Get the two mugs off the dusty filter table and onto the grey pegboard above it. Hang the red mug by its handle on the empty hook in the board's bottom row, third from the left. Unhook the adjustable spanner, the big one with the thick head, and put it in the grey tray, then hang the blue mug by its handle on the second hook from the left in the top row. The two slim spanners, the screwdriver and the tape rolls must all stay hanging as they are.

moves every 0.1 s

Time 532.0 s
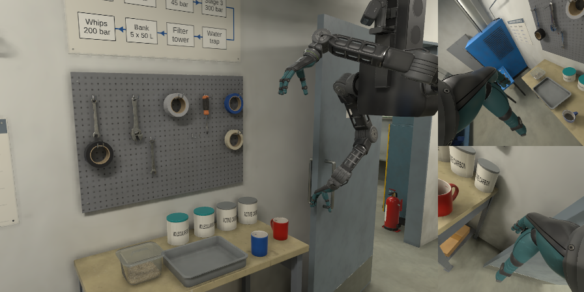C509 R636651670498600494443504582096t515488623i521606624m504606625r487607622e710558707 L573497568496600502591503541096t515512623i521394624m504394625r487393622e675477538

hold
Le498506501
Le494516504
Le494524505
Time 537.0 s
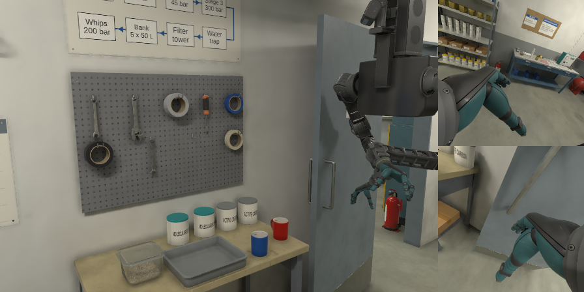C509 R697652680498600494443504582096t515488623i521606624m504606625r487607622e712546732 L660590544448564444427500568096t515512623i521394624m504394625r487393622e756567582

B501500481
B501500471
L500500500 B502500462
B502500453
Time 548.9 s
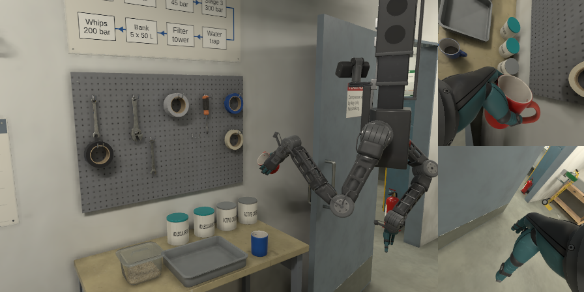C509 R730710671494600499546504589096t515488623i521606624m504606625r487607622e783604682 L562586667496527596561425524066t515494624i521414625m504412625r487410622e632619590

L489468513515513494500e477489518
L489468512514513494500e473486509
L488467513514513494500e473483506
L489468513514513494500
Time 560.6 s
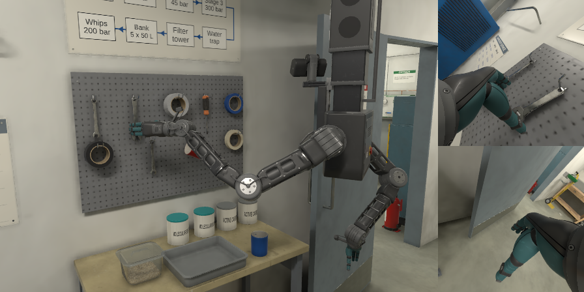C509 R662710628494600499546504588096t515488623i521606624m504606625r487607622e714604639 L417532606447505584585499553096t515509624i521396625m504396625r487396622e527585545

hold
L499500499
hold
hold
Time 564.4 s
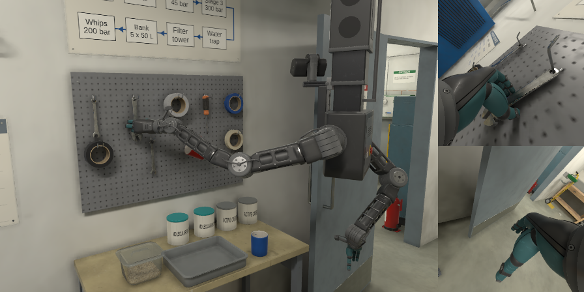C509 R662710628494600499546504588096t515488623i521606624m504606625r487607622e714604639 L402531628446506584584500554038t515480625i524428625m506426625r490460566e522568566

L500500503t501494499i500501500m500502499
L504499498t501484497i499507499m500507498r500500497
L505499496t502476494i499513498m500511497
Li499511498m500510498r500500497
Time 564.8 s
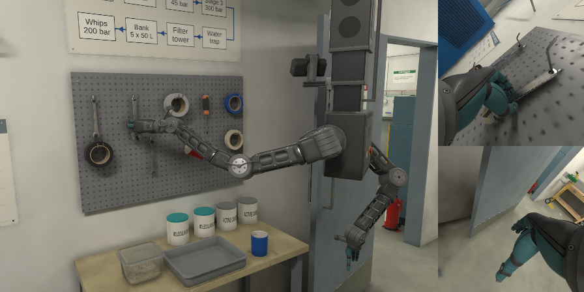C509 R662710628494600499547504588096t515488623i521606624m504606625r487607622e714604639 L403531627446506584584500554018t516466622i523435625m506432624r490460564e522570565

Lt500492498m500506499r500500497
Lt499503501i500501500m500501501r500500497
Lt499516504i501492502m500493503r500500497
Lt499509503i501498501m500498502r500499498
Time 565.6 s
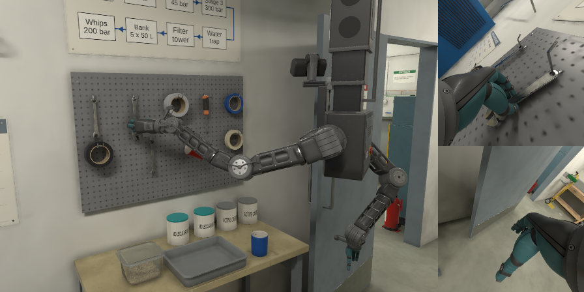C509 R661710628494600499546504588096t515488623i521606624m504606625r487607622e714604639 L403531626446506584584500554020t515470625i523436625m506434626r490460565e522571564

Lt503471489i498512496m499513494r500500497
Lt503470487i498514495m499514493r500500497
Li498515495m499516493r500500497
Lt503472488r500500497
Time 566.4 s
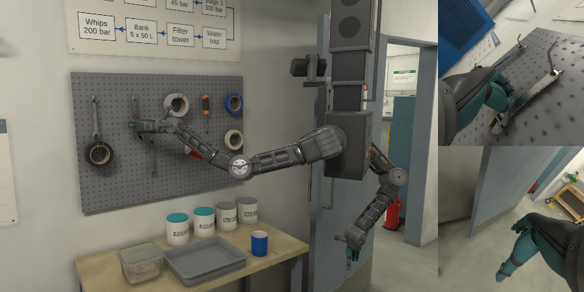C509 R661710628494600499546504588096t515488623i521606624m504606625r487607622e714604639 L403531626446506584584500554000t516454620i523442624m506444623r490459562e522571564

hold
Lt499511504m500498501r500500502
Lt499510503
L500500501t499511503
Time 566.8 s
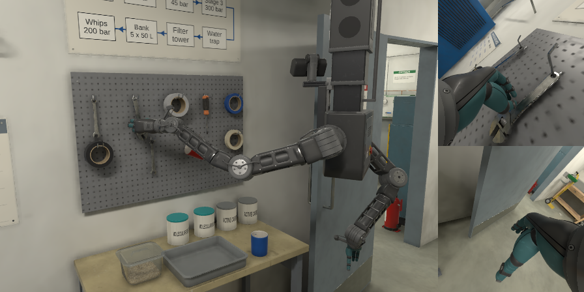C509 R662710628494600499546504589096t515488623i521606624m504606625r487607622e714604639 L403531626446506584584500554006t516462623i524441625m506440625r490460566e522571564

Lt499511503
Lt499510502
hold
Lt498508501
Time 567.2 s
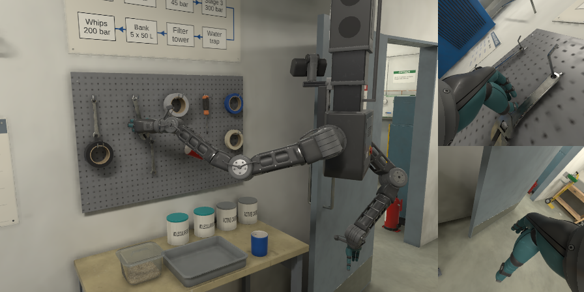C509 R661710628494600499546504588096t515488623i521606624m504606625r487607622e714604639 L403531625446506584584500554011t516467624i524441625m506440625r490460566e522571563

hold
L498501502t498519500i500489500m500489500
L495501498t498522500i500487500m500487500
L492500495t499522499
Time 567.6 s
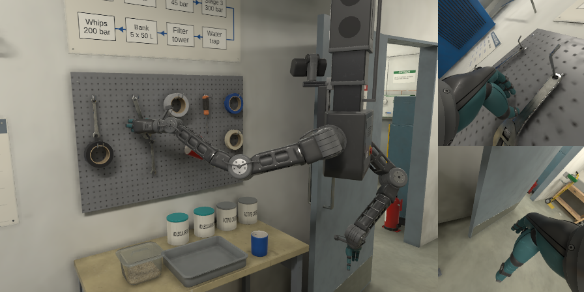C509 R662710628494600499546504588096t515488623i521606624m504606625r487607622e714604639 L402531625446506584584500554037t514482625i524430625m506430625r490460566e522570563

L490500493m500496500
L491499491
L495499488t500501500
L501500487t501491501
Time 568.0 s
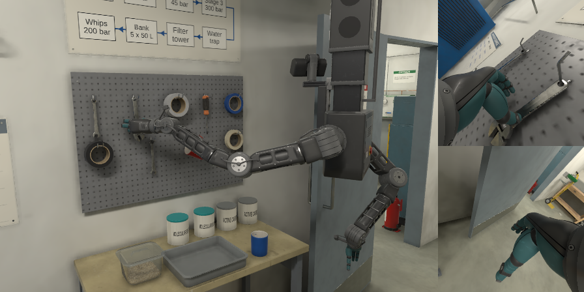C509 R661710628494600499546504588096t515488623i521606624m504606625r487607622e714604639 L399530621446506584584501554048t514491624i524428625m506428625r490460566e521568562

L509501488t501488501
L515501493
L519501498
L518501501t500498500
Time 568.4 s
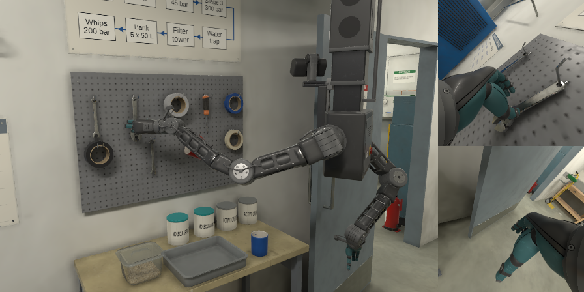C509 R662710628494600499546504588096t515488623i521606624m504606625r487607622e714604639 L405531618446506584584500554037t515480625i524428625m506428625r490460566e523574558

L513501502
L508501502
L504500502
L502500501
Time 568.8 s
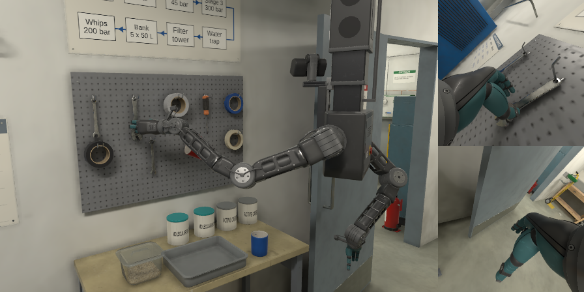C509 R662710628494600499546504588096t515488623i521606624m504606625r487607622e714604639 L408531619446506584584500554037t515479625i524428625m506428625r490460566e524577558

L501500500501500500500
hold
hold
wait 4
L499500499
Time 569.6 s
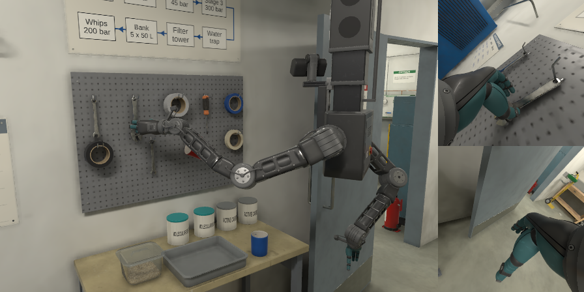C509 R662710628494600499546504588096t515488623i521606624m504606625r487607622e714604639 L409531619446505584584500554037t515479625i524428625m506428625r490460566e524578558

hold
hold
hold
L496500505t500497500m500501500
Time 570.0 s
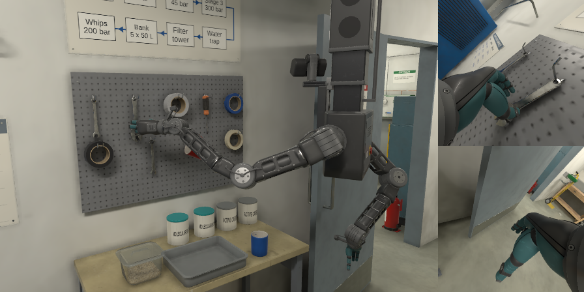C509 R662710628494600499546504588096t515488623i521606624m504606625r487607622e714604639 L408531619446505584584500554036t515479625i524428625m506428625r490460566e524578558

L492501510500500501500t500492498i500503499m500503499r500500499
L490501514501501501500t500497499i500501500m500501500r499500500
L490501513t500492498i500504499m500504499r500500498
L492500511t500501501i500499501m500500501r500500501
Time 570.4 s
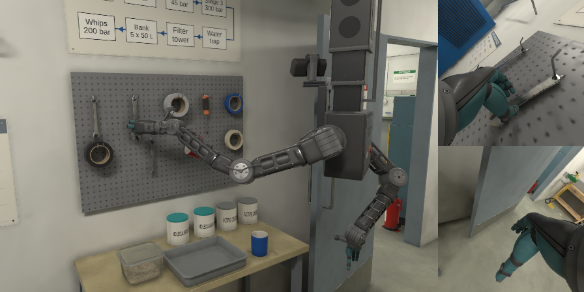C509 R662710628494600499546504588096t515488623i521606624m504606625r487607622e714604639 L404531624447504584585500553027t515472623i524430624m506431625r490460565e523574562

L494501509t500496500i500501500m500502500r501500499
L496501507t500505501i500499501m500498501r500500501
L496501505m500499500
L497499503
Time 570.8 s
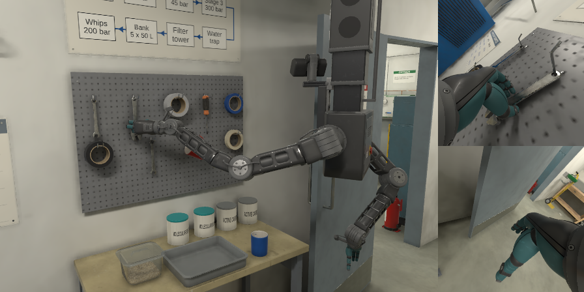C509 R662710628494600499546504588096t515488623i521606624m504606625r487607622e714604639 L403532626447504584585500553031t515475624i524429625m506430625r490460566e523571565

hold
L500500501
hold
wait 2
Lt500490500i500511500m500510500
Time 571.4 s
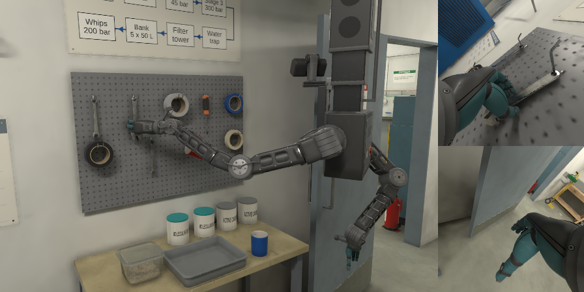C509 R661710628494600499546504588096t515488623i521606624m504606625r487607622e714604639 L402531627446504584584500554031t515476624i524430626m506430625r490460566e523571565

L500500501t500492499i499505499m500504499r500500499
Lt500497500i500504500m500503500r500500501
L500500501t500495499i500504499m500504499r501500500
Lt502483494i499511497m499511496r500500498
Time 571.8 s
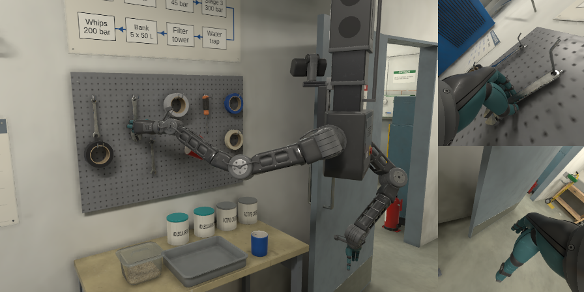C509 R661710628494600499546504588096t515488623i521606624m504606625r487607622e714604639 L402531627446504584584500554021t515471624i524436625m506434625r490460566e523571565

Lt503470488i498516494m499516493r500500497
Lt504467486i497516494m499516493r500500497
Lm499516493r500500497
Lr500500497
L501500499t503470487r500500497
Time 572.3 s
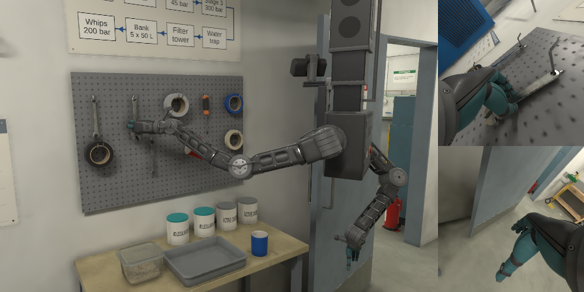C509 R661710628494600499546504588096t515488623i521606624m504606625r487607622e714604639 L403531627446504584584500554017t515469624i523438625m506436625r490460561e523571565

L502499497498500499500t503471488i499515495r500500497
L504497494497500498500t503472489i499514495m500515494e499500490
L505496491497500498500t503473489m500514494r500499497
L508496486497500498500t502474490i498513496m500513495
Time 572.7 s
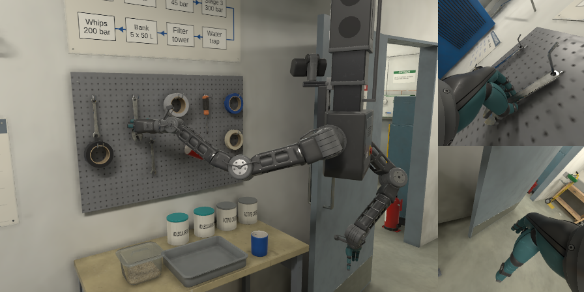C509 R662710628494600499546504588096t515488623i521606624m504606625r487607622e714604639 L404531626446507584584500554017t515469624i524438625m506436625r490460558e522571563

L511495483496500497500t503476491i498512496
L513495480495500497500m500512495r500499499
L514495480495500497500t503478492i498511496r500498499
L513496481494500497500
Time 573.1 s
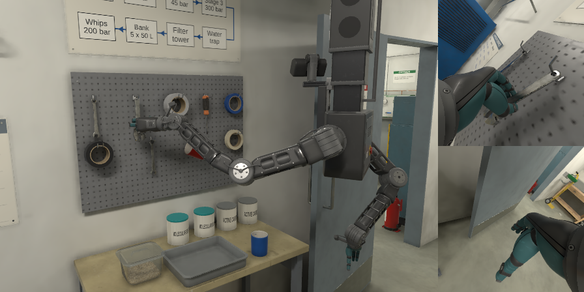C509 R662710628494600499546504588096t515488623i521606624m504606625r487607622e714604639 L409530618447515583584500554017t515469624i524438625m507436625r490458556e522574556

L511494483493500495500t502479492m499512495
L509494485491500494500
L508493486491500494500
L508494487491501494500t503477492
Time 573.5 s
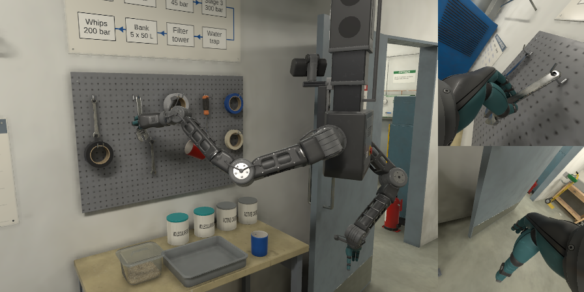C509 R662710628494600499546504588096t515488623i521606624m504606625r487607622e714604639 L413529611448528581584500554017t514469624i523439625m506436625r490457556e521572551

L508494487491501494500
L507493488490500494500t504476491i499512496m499513494
L506494490491500494500
L506492491492500495500
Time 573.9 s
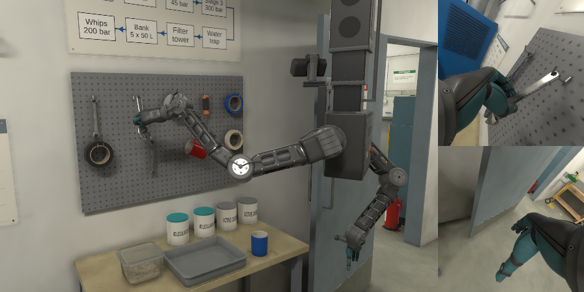C509 R662710628494600499546504588096t515488623i521606624m504606625r487607622e714604639 L416527606451542576584500554017t515469624i524439625m506436625r490457556e520567549

L505493492492500495500
L505492492492500495500
L505493493492500495500
L505492493492500495500e497484498
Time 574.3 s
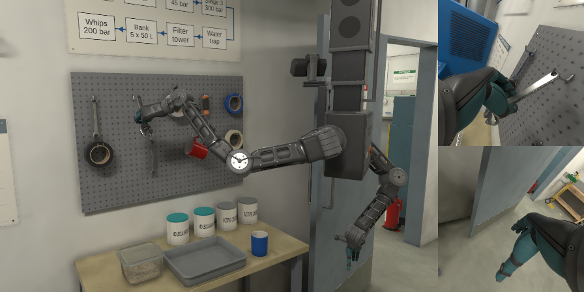C509 R662710628494600499546504588096t515488623i521606624m504606625r487607622e714604639 L418525603454552572584500554017t515470624i524439625m505436625r490457556e519562548

L504492494493500496500e497484497
L503491494494500496500
L503492495495500496500
L504491495495500496500
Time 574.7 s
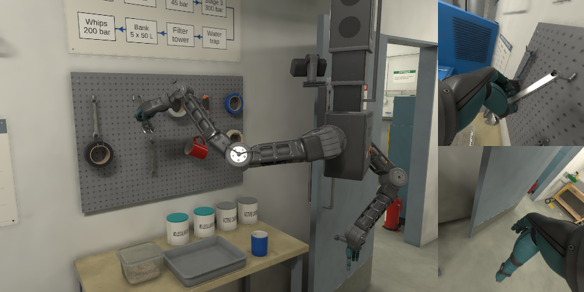C509 R662710628494600499546504588096t515488623i521606624m504606625r487607622e714604639 L419522601457561567584500554017t515470624i524439625m505436625r490457556e518556548

L504492495495500497500
L503490495496500498500
L503488495497500498500
L503489496
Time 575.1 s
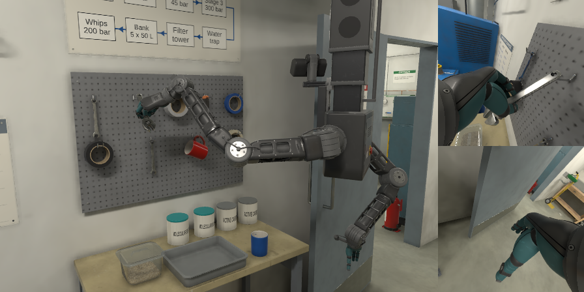C509 R662710628494600499546504588096t515488623i521606624m504606625r487607622e714604639 L421519598460567563584500554017t515470624i524439625m505436625r490457556e517551548

L502494497
hold
hold
hold
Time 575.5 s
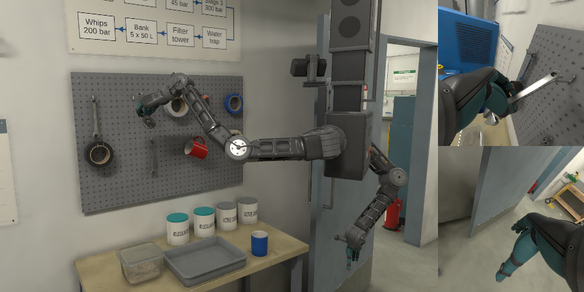C509 R662710628494600499546504588096t515488623i521606624m504606625r487607622e714604639 L422517597460568562584500554017t515470624i524439625m505436625r490457556e517550548

L504494494499500500500
L509489486
L517489474500501500500
L523497467500502500500
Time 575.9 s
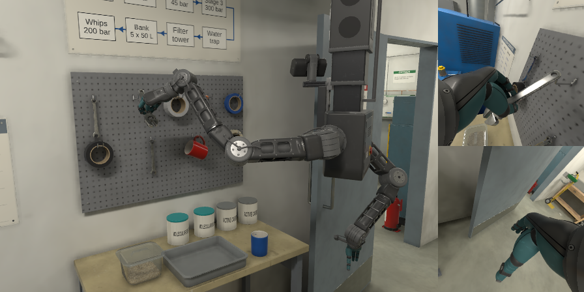C509 R661710628494600499546504588096t515488623i521606624m504606625r487607622e714604639 L425514592461568562585500553017t515470624i524439625m505436625r490457556e517551545

L527516468500506500500
L526533475501510500500
L524548483502513499500
L522553489502514499500e522545465
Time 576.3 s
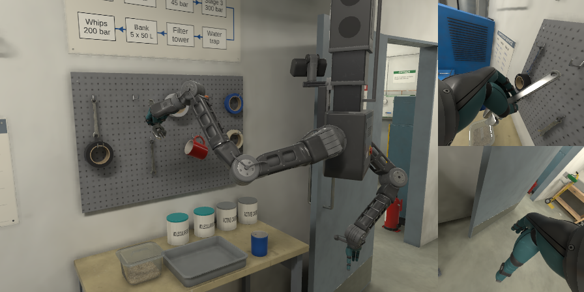C509 R662710628494600499546504588096t515488623i521606624m504606625r487607622e714604639 L437528582470567568591500541017t515470624i524439625m505436625r490457556e521565531

L520555492502514500500
L520555492502514500500
L520555492502514500500
L520555492502515500500
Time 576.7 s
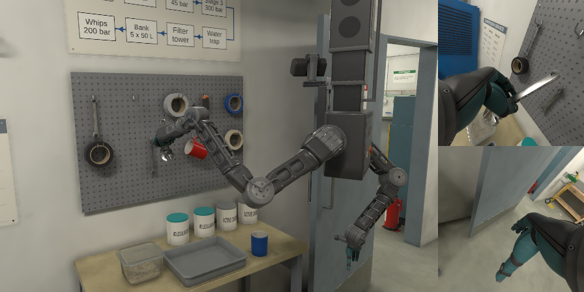C509 R662710628494600499546504588096t515488623i521606624m504606625r487607622e714604639 L445550579483565574597499523017t515470624i524439625m505436625r490457556e532582520

L520555492502515500500
L520555492502514499500i497513495m500512495
L520555492502514499500
L519554492502514500500
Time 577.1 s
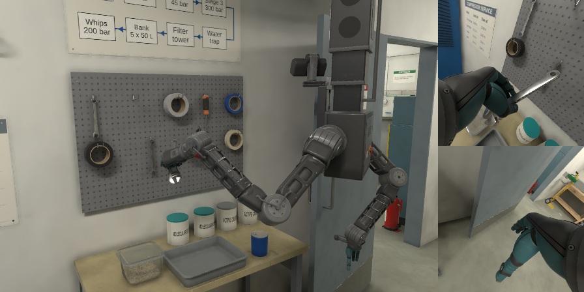C509 R662710628494600499546504588096t515488623i521606624m504606625r487607622e714604639 L454572576498563578600498503017t515470624i523439625m506436625r490457556e545596514

L519554493502514500500
L520555493502514500500t502475491
L520555493502514500500
L520555493502514500500
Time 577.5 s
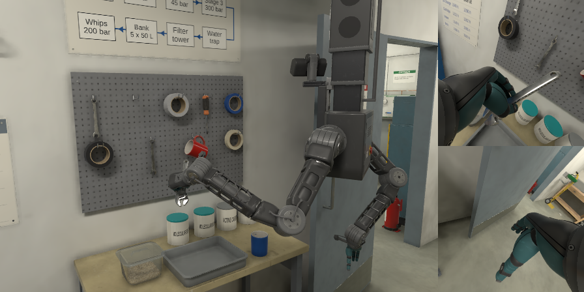C509 R662710628494600499546504588096t515488623i521606624m504606625r487607622e714604639 L463594573513560579599499484017t514470624i523439625m506436625r490457556e558606513

L519554493501514500500
L519554493501515500500
L520554493502514500500
L519552494502514500500
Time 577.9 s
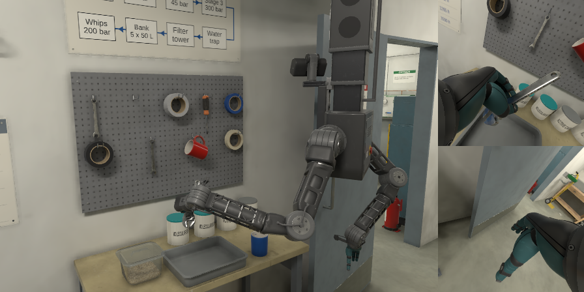C509 R661710628494600499546504588096t515488623i521606624m504606625r487607622e714604639 L472616570528558576594500466017t514470624i523439625m506436625r490457556e566611514

L516543495501512500500
L512532496501509500500
L508520497500505500500
L505512499500503500500
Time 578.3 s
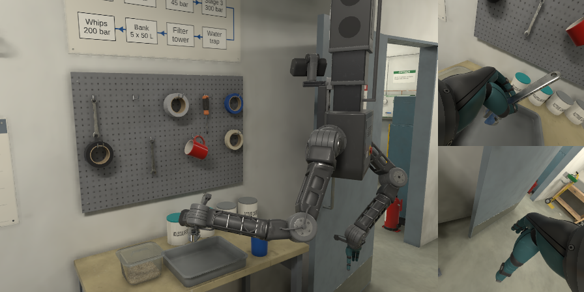C509 R662710628494600499546504588096t515488623i521606624m504606625r487607622e714604639 L477628568536558573590500455017t514470624i523439625m506436625r490457556e568613515

L501505500
L500502500500501500500
hold
hold
hold
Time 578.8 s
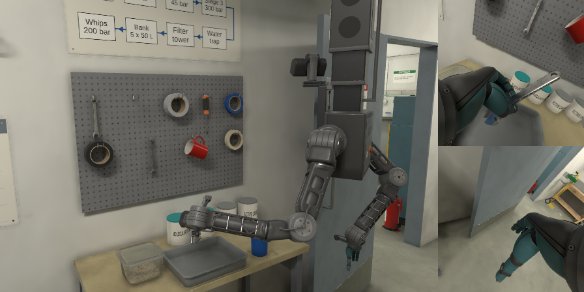C509 R662710628494600499546504588096t515488623i521606624m504606625r487607622e714604639 L477629568537558573589500454017t514470624i523439625m506436625r490457556e568613515

L499511500
L499524499
L500535500
L500538500
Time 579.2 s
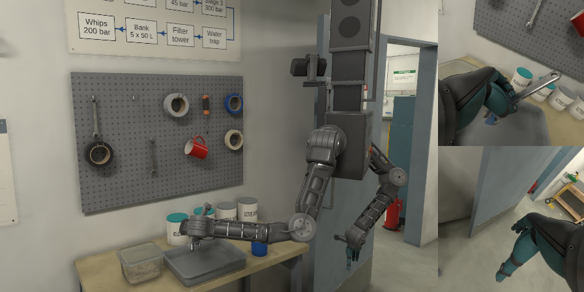C509 R662710628494600499546504588096t515488623i521606624m504606625r487607622e714604639 L477639568537557573589500454017t514470624i523439625m506436625r490457556e569614517

L500541500
L500541500
L501541500
L500539501498500501500
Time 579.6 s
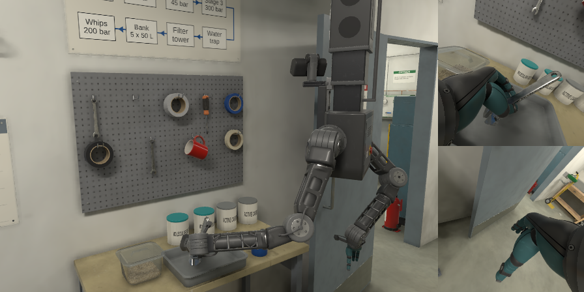C509 R662710628494600499546504588096t515488623i521606624m504606625r487607622e714604639 L477656568537557573589500454017t514470624i523439625m506436625r490457556e568615521

L502530504493500503500
L504518507488500506500
L504510509485500507500
L505508509484500507500
